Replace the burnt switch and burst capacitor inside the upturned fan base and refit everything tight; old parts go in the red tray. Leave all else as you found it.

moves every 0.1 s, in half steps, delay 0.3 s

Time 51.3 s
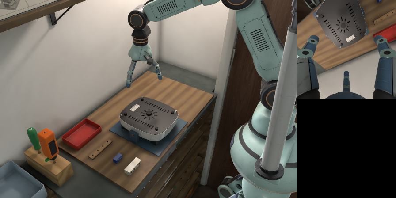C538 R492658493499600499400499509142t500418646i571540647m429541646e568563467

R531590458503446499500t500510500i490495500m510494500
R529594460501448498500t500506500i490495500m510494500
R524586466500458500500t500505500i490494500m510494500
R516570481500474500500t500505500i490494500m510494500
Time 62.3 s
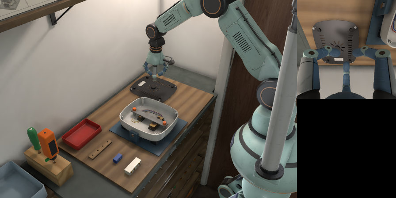C538 R509691540499600500410500457034t500475632i522512633m478512633e562579492

R512504414
R511502412
R511502412
R511502412
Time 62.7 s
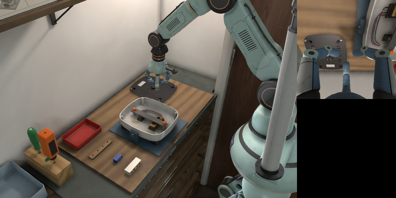C538 R512692519500600500410500457034t500475632i522512633m478512633e565570481

R512504413
R512504413
R511502412
R512502413
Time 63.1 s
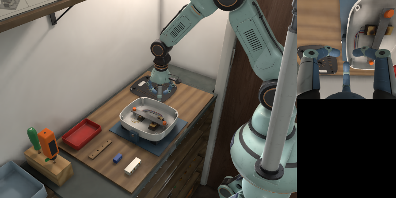C538 R514693500500600501410500457034t500475632i522512633m478512633e567565472

R512502414
R510502429
R507502449
R503502469
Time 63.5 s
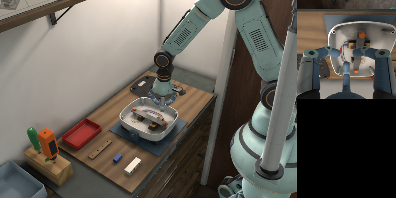C538 R517693481500600501410500457034t500475632i522512633m478512633e568562464

R501500486
R500500496
hold
hold
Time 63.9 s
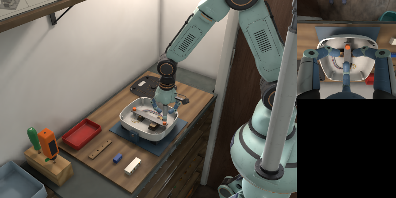C538 R518693471500600501410500457034t500475632i522512633m478512633e569561461

hold
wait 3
R501524498500502500500
R503548499
R500550500
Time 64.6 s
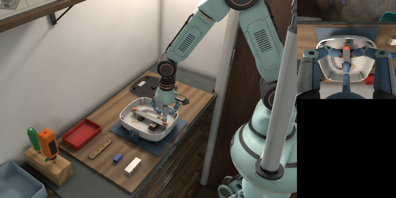C538 R518693471500600500410500457034t500475632i522512633m478512633e569561461

R500538500
R500522500
hold
Rt500500501
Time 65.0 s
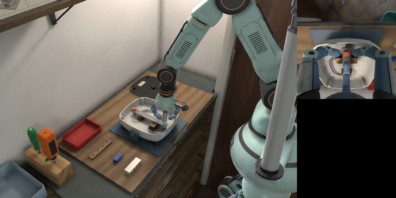C538 R518703471500600500409500458034t500475632i522512633m478512633e562566463

hold
Rt500505501i496498500m504498500
R500504500t500505500
R500508500t500505500i496498500m505498500
R500508500t500503500i496498500m505498500
R501508498t500503500i496498500m504498500
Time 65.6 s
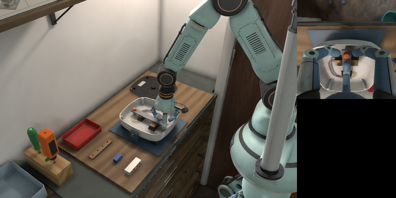C538 R518704471500600500409500458029t500478633i520511633m480511633e561566463

Rt500503500i496498500m504497500
Rt500504500i496497500m504497500
Rt500504500i496497500m504497500
Rt500499500i496497500m500500499
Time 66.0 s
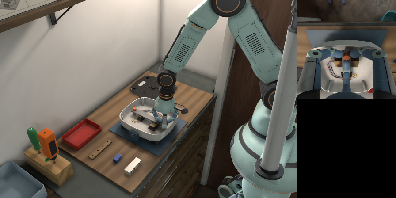C538 R518705471500600500409500458020t500482633i516509633m485509633e560567463

Rt500502498i497498497m504498497
Rt500507495i491495492m511494492
Rt500512492i486492488m516490487
Rt500509495i489494492m513492491
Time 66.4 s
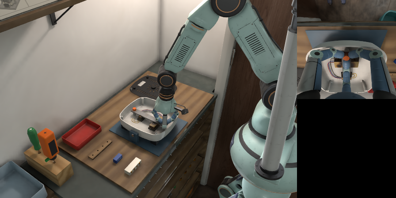C538 R518705471500600500409500458014t500485633i512507633m486508633e560567463

R502490501t500508495
R502480501
R500474500i488493491m513492490
R500472500t500509493i486492489m514491488
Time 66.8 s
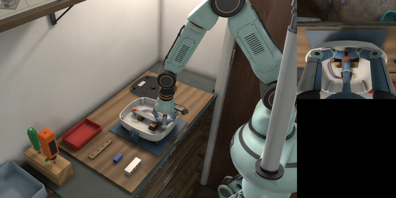C538 R518705471500600500409500458011t500486632i512507632m488507633e561567463

R500466500t500508494i488494490
R500468500t500505496i491497494m510494492
R500478500t500503498i495499497m507496495
R500490500t500501499i497500498m505497496
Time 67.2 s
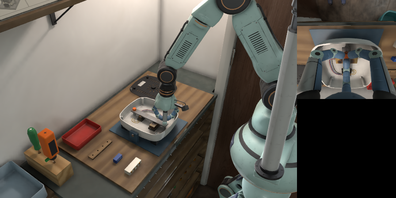C538 R518699471500600500409500458011t500487632i512505632m488507633e565564462

hold
R500498500
hold
hold
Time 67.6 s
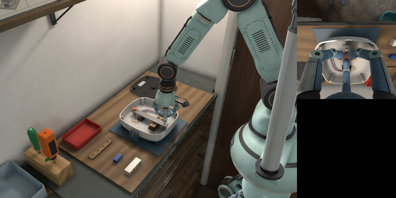C538 R518696471500600500409500458011t500486632i512505632m488507633e567562462

hold
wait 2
R515500521i496501499
R534498545
R554498570
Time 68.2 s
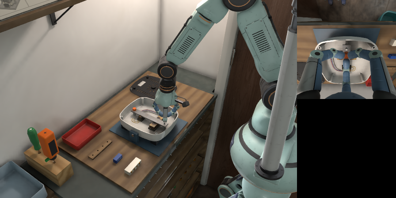C538 R519696471500600500409500458011t500486632i512505632m488507633e567562462

R567498588
R575496595
R578496599
R576496598
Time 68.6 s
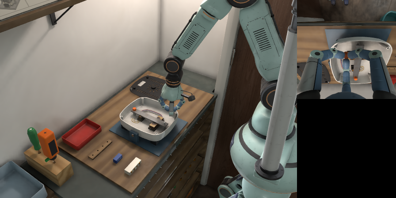C538 R529695484500600500409499458011t500486632i511505632m487507633e573560467

R576496598
R572498592
R567502586m506496495
R559518574
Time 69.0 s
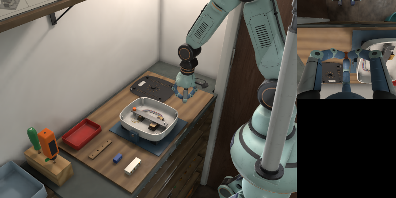C538 R545695505499600499409499458011t500486632i511505632m487507633e581559474

R545538560
R528562539
R514578518
R504582506
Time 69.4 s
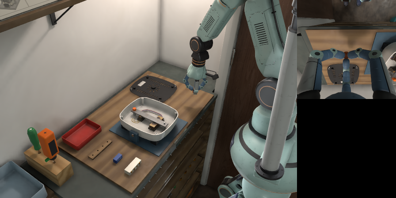C538 R558698521499600499409499458011t500486632i511505632m487506633e583562484

R502576501
R500556500
R500534500
R500516500i497502498
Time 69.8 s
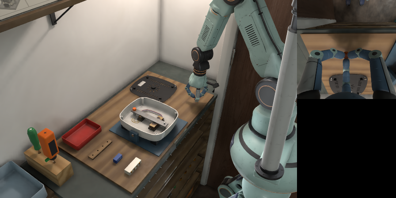C538 R560715523500600499409499458011t500486632i511505632m487506633e576572496

Ri497502499
Ri498500499
Ri497498499
Rt500503498i496496497
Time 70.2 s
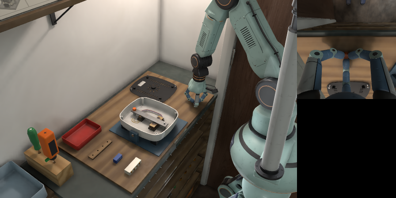C538 R560719523500600500409500458011t500485632i511508632m488506632e574575499

R501504498t500504498i495496496m506497496
R500508500i494496496
Rt500505498i493495496m507497496
hold
